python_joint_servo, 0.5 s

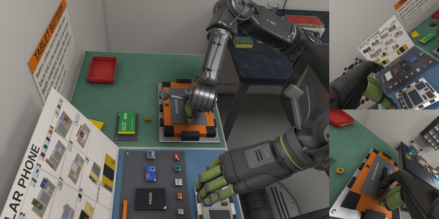R joints 117 0 -123 88 118 -98 173, 425 -59 43, 0 0 -100, -18 -98 0, 26, tips 15 26 124, 23 67 125, 6 67 125, -10 41 66, -22 39 59. L joints 113 70 -72 118 88 -97 47, 409 297 247, 0 0 -100, -100 0 0, 96, tips 15 12 123, 21 -106 124, 4 -106 125, -13 -107 122, -28 -104 102. Torso joints 334. Base. Camera 577 536 710, -7 -68 -73, -100 3 7
right.servo_j([2.045, -0.007, -2.150, 1.528, 2.055, -1.719, 3.013])
right.gripper.move(0.026)
right.move_thumb(0.015, 0.026, 0.124)
right.move_index(0.023, 0.067, 0.125)
right.move_middle(0.006, 0.067, 0.125)
right.move_ring(-0.010, 0.041, 0.066)
right.move_little(-0.022, 0.039, 0.059)
left.servo_j([1.976, 1.217, -1.250, 2.058, 1.542, -1.692, 0.827])
left.gripper.move(0.096)
left.move_thumb(0.015, 0.012, 0.123)
left.move_index(0.021, -0.106, 0.124)
left.move_middle(0.004, -0.106, 0.125)
left.move_ring(-0.013, -0.107, 0.122)
left.move_little(-0.028, -0.104, 0.102)
torso.move(0.334)
base.move(0.000, 0.000, 0.000)

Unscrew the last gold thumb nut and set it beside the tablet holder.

right.servo_j([2.046, -0.004, -2.149, 1.535, 2.049, -1.718, 3.007])
right.gripper.move(0.015)
right.move_thumb(0.015, 0.029, 0.124)
right.move_index(0.024, 0.058, 0.125)
right.move_middle(0.006, 0.060, 0.125)
right.move_little(-0.021, 0.039, 0.059)
